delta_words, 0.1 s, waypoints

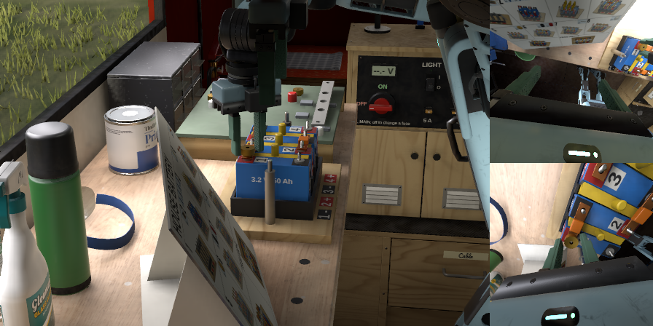R -3 521 1324, 0 100 0, 91 0 42, 33. L 34 324 1060, 0 100 0, 17 0 99, 110. Base. Camera 669, -1 39 92, 100 2 0

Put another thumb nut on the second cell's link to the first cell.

R up 19 away 3 tipaway 0 L tipaway 0 B500500500
